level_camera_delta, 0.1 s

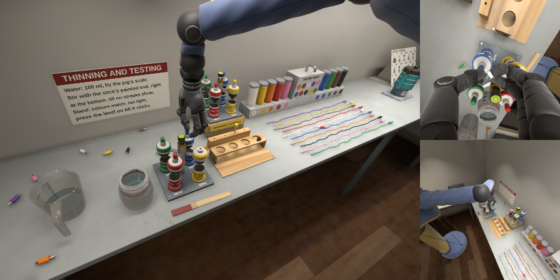R -42 486 653, -1 100 2, 69 3 -73, 22, tips 0 -22 175, 15 23 178, -15 22 178. Base. Camera 695, 4 63 77, 100 -7 0

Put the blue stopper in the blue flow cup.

R502510499498500498509t500491504i500500501m500500500 B500500500
